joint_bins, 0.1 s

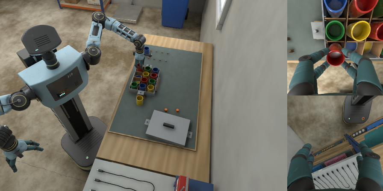R joints 48 111 -28 132 -65 97 120, 296 -370 232, 0 0 -100, 0 100 0, 112, tips 19 -66 131, 19 66 131, -19 66 131, -19 -66 131. L joints 66 137 -84 122 -80 73 -77, 179 546 97, 0 -1 -100, 48 -88 1, 27, tips 19 23 131, 19 -21 131, -19 -20 130, -19 22 131. Torso joints 690. Base. Camera 917 -247 1135, -40 46 -80, 75 67 1

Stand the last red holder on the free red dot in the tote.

128 128 128 128 128 128 128 255 128 128 128 128 128 128 128 128 128 128 128 128 127 125 123 127 125 123 129 27 128 128 128 127 128 127 127 127 128 127 128 128 128 128 128 128
